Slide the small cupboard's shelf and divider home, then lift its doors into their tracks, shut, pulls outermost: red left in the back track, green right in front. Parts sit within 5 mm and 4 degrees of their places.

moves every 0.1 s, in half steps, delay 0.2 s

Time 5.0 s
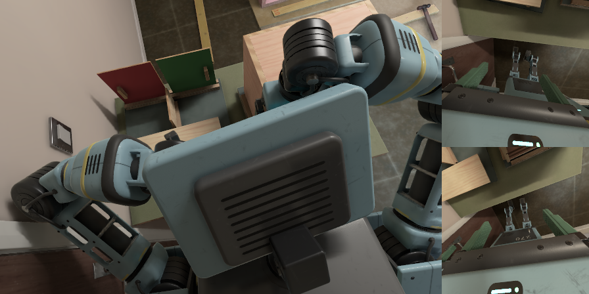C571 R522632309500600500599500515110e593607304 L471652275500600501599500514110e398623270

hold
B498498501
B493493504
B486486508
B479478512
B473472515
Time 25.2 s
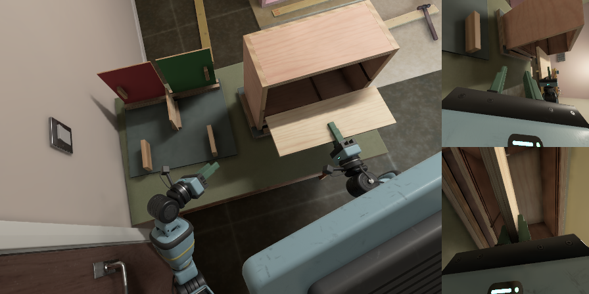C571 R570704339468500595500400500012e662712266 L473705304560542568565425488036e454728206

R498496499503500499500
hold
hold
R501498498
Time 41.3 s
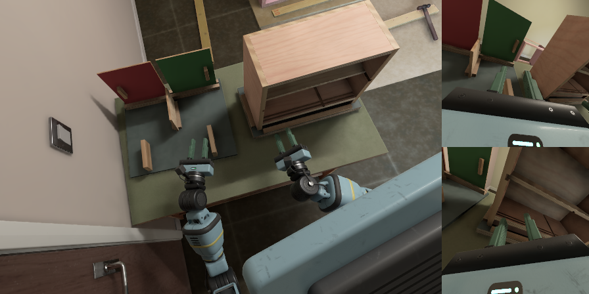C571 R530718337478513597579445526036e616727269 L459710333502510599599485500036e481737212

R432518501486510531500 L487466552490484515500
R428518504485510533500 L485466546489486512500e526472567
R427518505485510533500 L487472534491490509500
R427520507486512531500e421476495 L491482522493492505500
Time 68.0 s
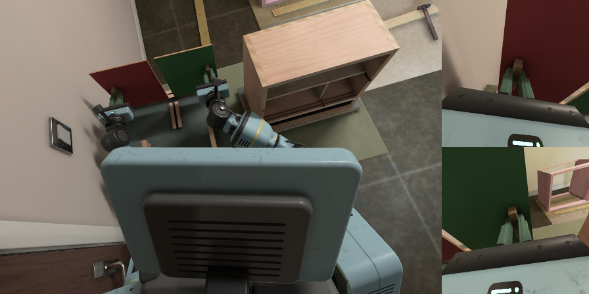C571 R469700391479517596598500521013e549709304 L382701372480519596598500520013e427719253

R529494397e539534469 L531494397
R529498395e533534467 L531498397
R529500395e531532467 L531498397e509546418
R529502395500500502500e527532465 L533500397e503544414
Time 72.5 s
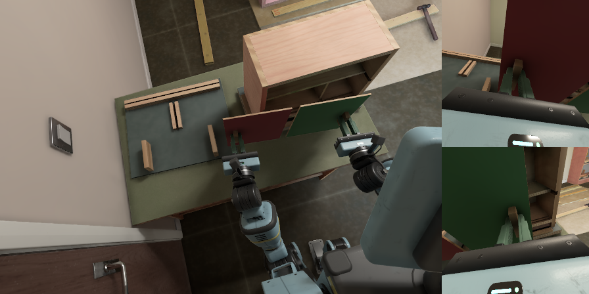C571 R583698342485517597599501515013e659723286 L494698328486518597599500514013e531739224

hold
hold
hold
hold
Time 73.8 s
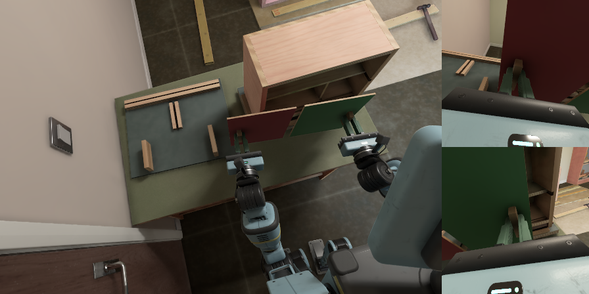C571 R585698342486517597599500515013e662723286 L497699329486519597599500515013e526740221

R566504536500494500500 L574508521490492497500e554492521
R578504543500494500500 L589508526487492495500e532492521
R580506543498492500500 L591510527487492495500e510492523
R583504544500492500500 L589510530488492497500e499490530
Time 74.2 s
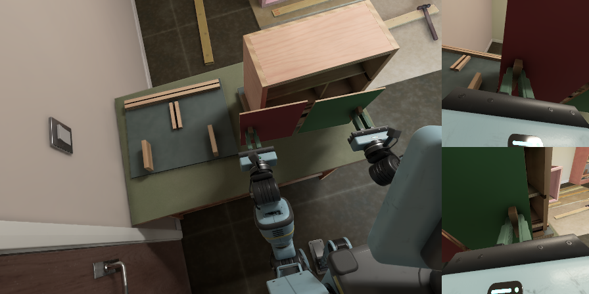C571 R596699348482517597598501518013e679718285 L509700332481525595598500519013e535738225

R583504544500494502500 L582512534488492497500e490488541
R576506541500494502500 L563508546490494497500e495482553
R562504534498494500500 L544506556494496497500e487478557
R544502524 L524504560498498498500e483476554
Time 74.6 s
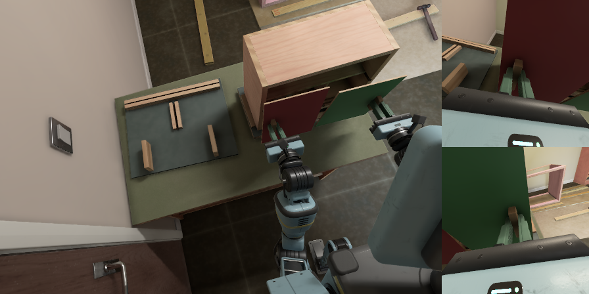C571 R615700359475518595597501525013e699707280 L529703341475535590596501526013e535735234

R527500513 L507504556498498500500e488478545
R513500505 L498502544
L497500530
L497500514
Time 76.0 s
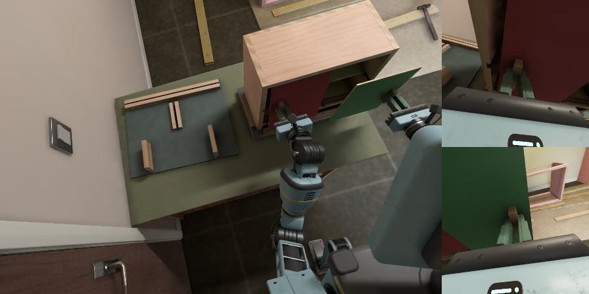C571 R622700362473519595596501527013e706701278 L531704355474537589596501528013e533730245

L494490503504502500500
L494490503
L494490503
L494490503502500498500
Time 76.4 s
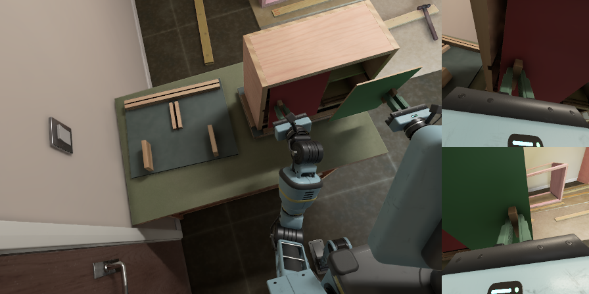C571 R622700362473519595596501527013e706701278 L530702355475536590596500527013e531730246

L494492503504502498500
L496494502
L498496498
hold
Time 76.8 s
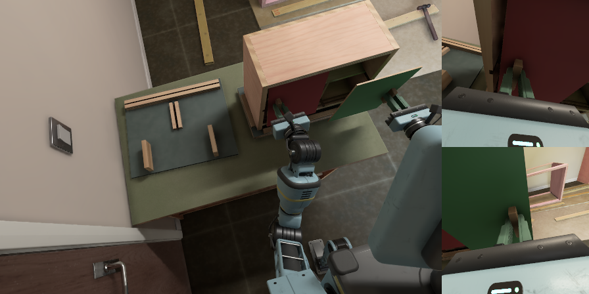C571 R622700362473518595596501527013e706701278 L529701356476535590597499526013e530729246

L502498496
L502498496
L502496496
hold
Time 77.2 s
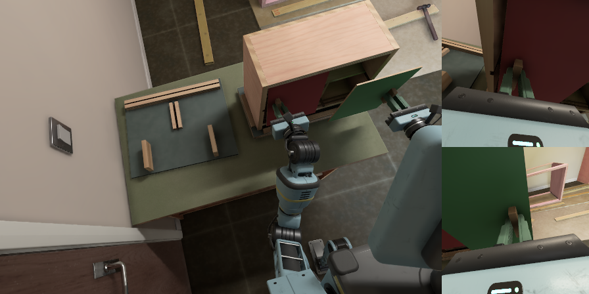C571 R622700362473518595596501527013e706701278 L529700355476535590596499526013e531730246

L500492500
L500488502
L500488502504502500500
L500492502
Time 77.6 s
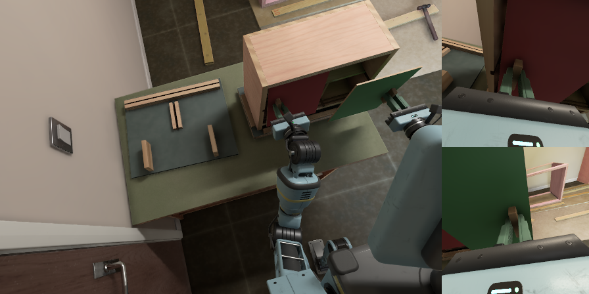C571 R622700362473518595596501527013e706701278 L529699356475535590596499526013e531729247

L498494504506500499500
L499496506508500501500
L499500506510500501500
L499500506508502501500
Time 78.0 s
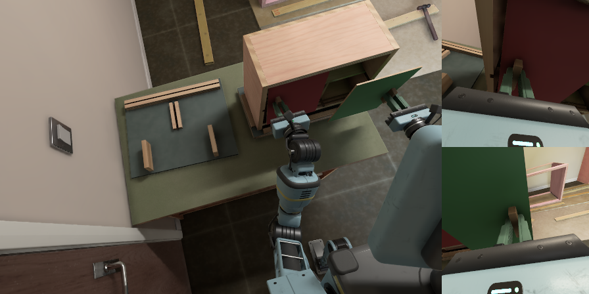C571 R622700362473518595596501527013e706701278 L529698356475533591596499526013e530729247

L499500506508502501500
L499500508510500501500
L499502506510500501500
L498502504506500501500
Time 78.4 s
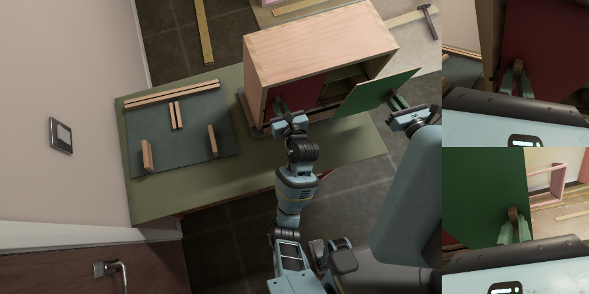C571 R622700362473519595596501527013e706701278 L528698358475527593597499526013e530730246

L498504504504502502500
hold
L500502500502500500500
L500502500
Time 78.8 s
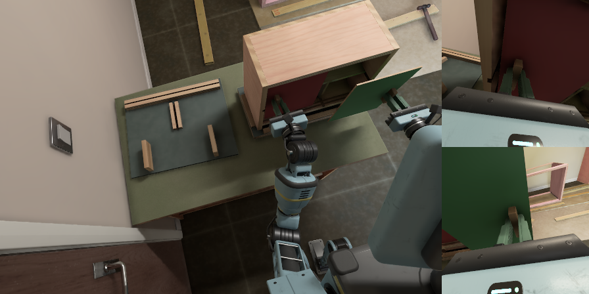C571 R622700362473518595596501527013e706701278 L528699360475523594597499526013e529730245

L498502498
L494502497
L491502495
L489500495
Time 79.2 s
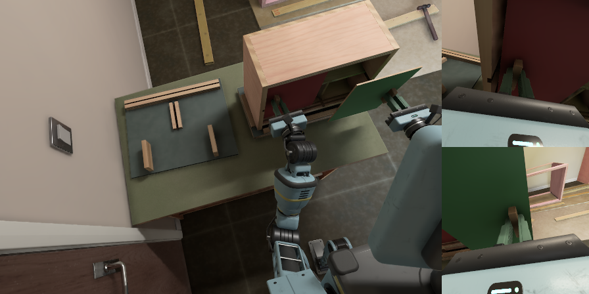C571 R622700362473519595596501527013e706701278 L527700359475522594596499526013e529731244

L489500495
L492500497
L496500496
hold
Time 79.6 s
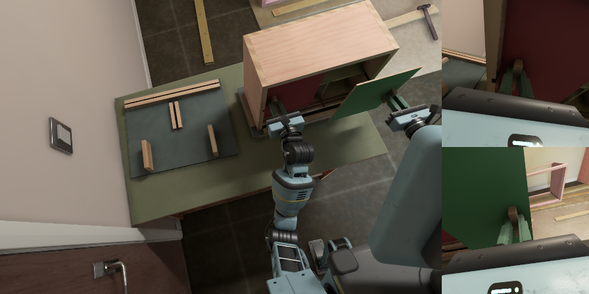C571 R622700362473519595596501527013e706701278 L525700359475522594596499526013e528731244

L498498498
hold
L500498498
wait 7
L500500500500500500513
hold
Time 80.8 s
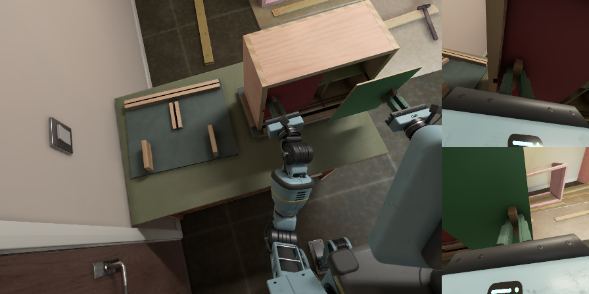C571 R622700362473519595596501527013e706701278 L525700359475522594597500526013e527731244

hold
hold
R498498500 L500500498
R484500500498500500500 L503498486
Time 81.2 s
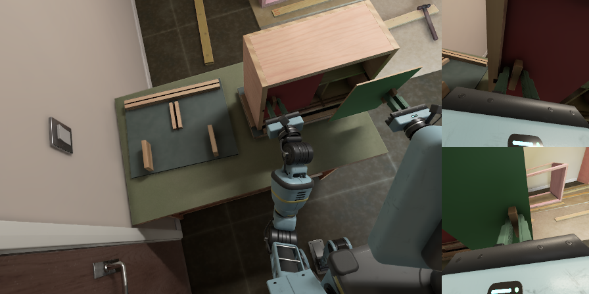C571 R622700362473518595596501527013e706701278 L525700359475522594597500526026e527731244

R466502497496500498500 L505498467500500498500
R440504502490502497500 L505496443
R422506507485502495500 L501494422
R420506522487500495500 L484494413
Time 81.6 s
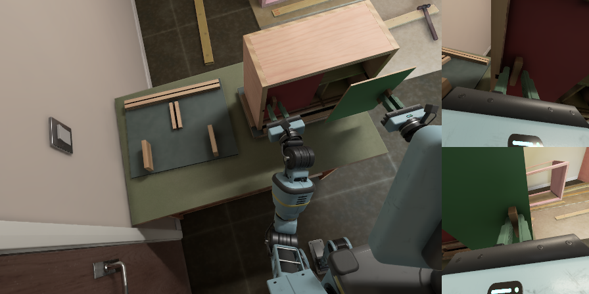C571 R612701363475524594597500526013e699705282 L526699350475522594597499526026e528733239

R433504537492498497500e430510547 L468496417
R454502541e449500535 L468498435
R473502533e468500521 L476498458
R488502519500500502500e485500509 L488498479
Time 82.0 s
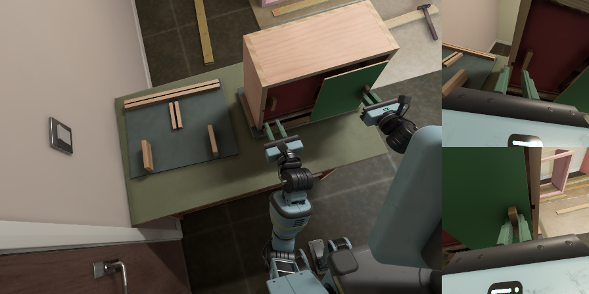C571 R600702369475530592596499526013e683708292 L521699335475522594597499526026e524738226

hold
hold
hold
hold
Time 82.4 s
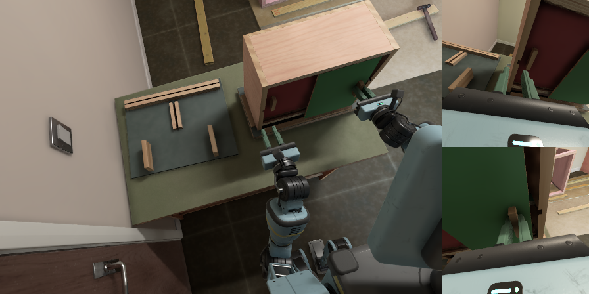C571 R599703372475530592596500526013e681708294 L519699332475522594596499526026e523739224

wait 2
R500498500
R502494504
R503490506
R503490508500500502500
R503490508
R503490506
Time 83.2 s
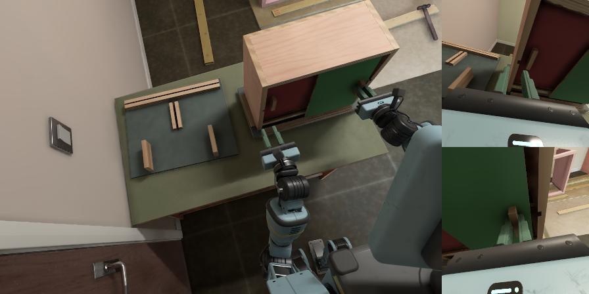C571 R599701373475530592596500526013e681708294 L519699332475522594596499526026e523739224

R502492504
R502496500
R502496498
R502498496
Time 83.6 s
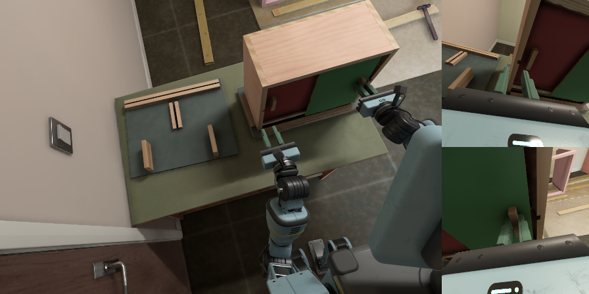C571 R600700373475530592596500526013e681707295 L519699332475522594596499526026e523739224

R502496496
R502498496
R500496498
R498494500
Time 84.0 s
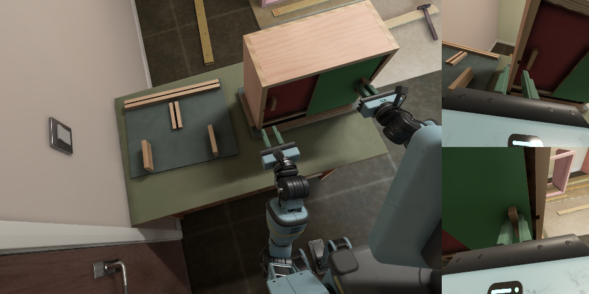C571 R600700373475530592596500526013e682707294 L519699332475522594596499526026e523739224

R498490502502500502500
R498488502
R500490504502500502500
R499494506504500502500
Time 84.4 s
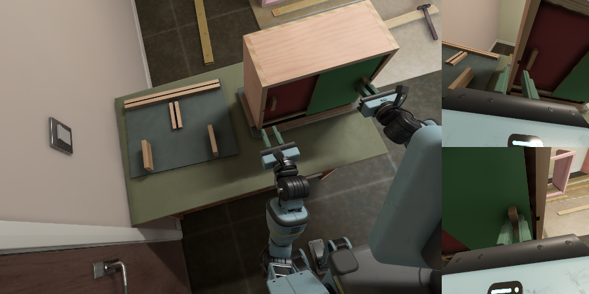C571 R600698373475529592596500526013e681707295 L519699332475522594596499526026e523739224

R499500506506500503500
R497500506506500503500
R499500508506500503500
R499502506506500501500
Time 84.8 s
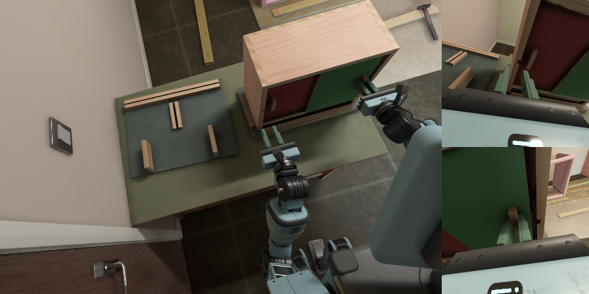C571 R600698374474526593596501526013e681707294 L519699332475522594596499526026e523739224

R498504504506500501500
R498504504
R500502502502500502500
R500502502502500502500
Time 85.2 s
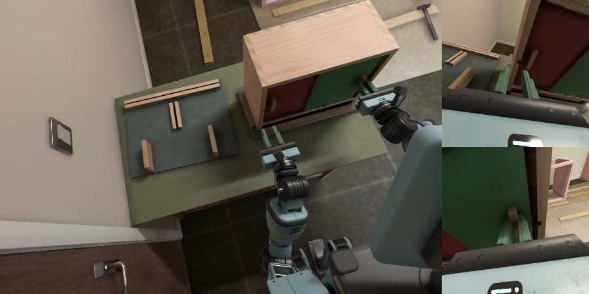C571 R599698376474522594596501526013e681709294 L519699332475522594596499526026e523739224

R500502502
R504502502
R508502499
R510500501
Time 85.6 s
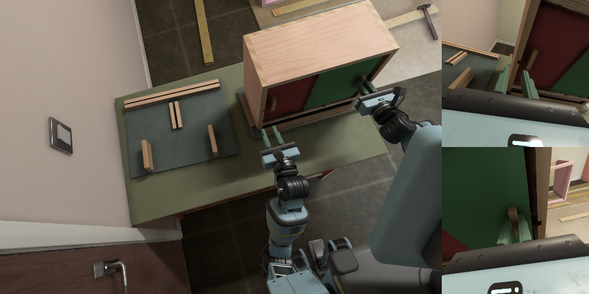C571 R600699376474521594596501527013e681709293 L519699332475522594596499526026e523739224

R510500503
R510500503
R508500501
hold
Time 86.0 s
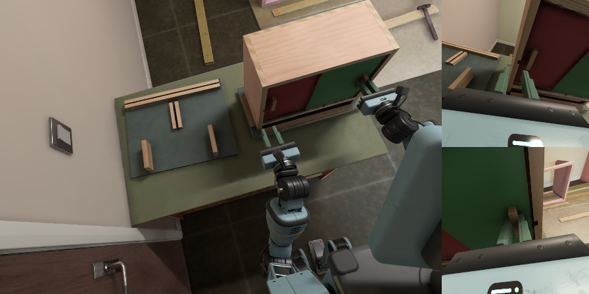C571 R602699377474521594596501526013e683709292 L519699332475522594596499526026e523739224

R502500500
hold
L500500500
R502500500498502500513
hold
R502500500500500500500
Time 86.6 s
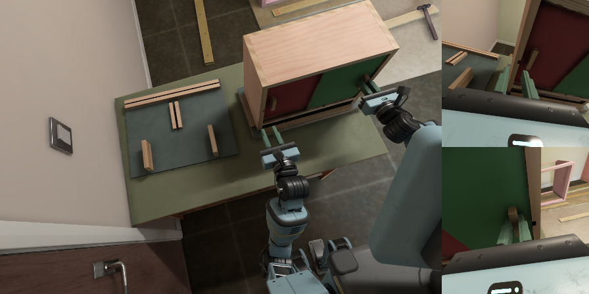C571 R602699377474521594596501527013e683708292 L519699332475522594596499526026e523739224

hold
R501500494
R504498483
R511496465e521496488
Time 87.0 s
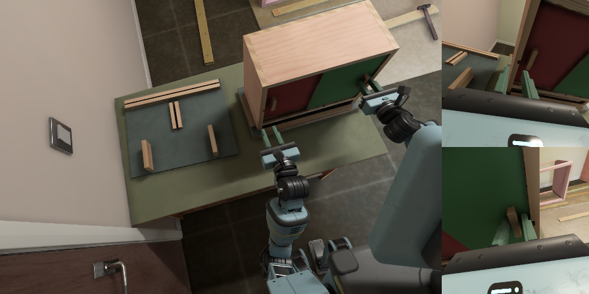C571 R603699376474521594596500526026e684708292 L519699332475522594596499526026e523739224

R519496444e534496479
R527494429e541496470
R535496428e549496465
R536496438e545492468
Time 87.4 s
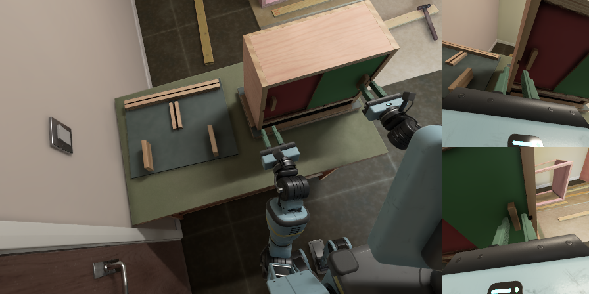C571 R606698367474521594596501526026e690708288 L519699332475522594596499526026e523739224

R528500455e536492474
R516498474
hold
hold
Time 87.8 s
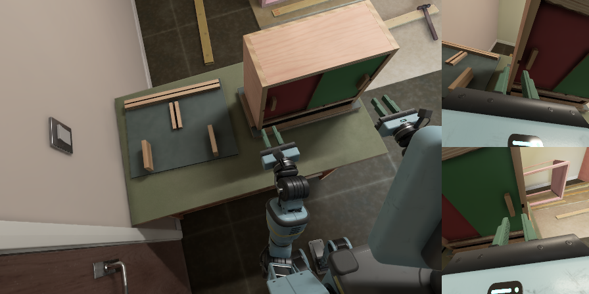C571 R612698355474521594596501527026e698706282 L519699332475522594596499526026e523739224

hold
hold
hold
hold
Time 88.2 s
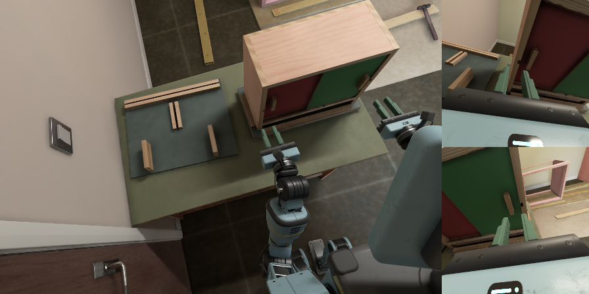C571 R612698355474521594596500526026e698706282 L519699332475522594596499526026e523739224

hold
hold
hold
hold
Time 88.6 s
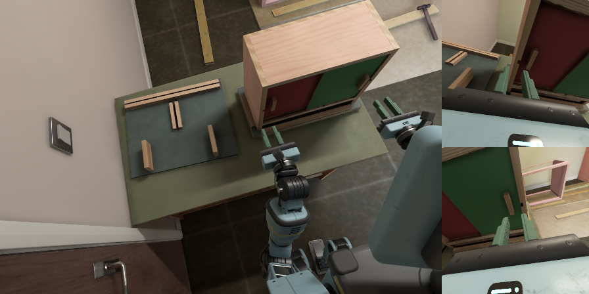C571 R612698355474521594596500526026e698706282 L519699332475522594596499526026e523739224

hold
hold
hold
hold
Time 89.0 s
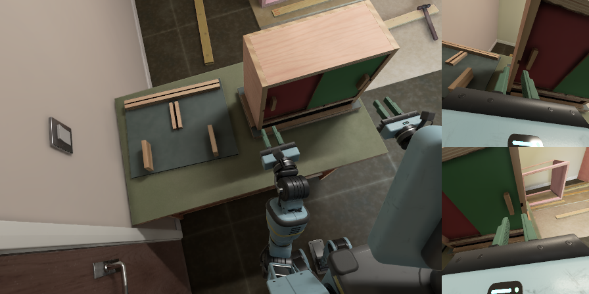C571 R612698355474521594596500526026e698706282 L519699332475522594596499526026e523739224

done
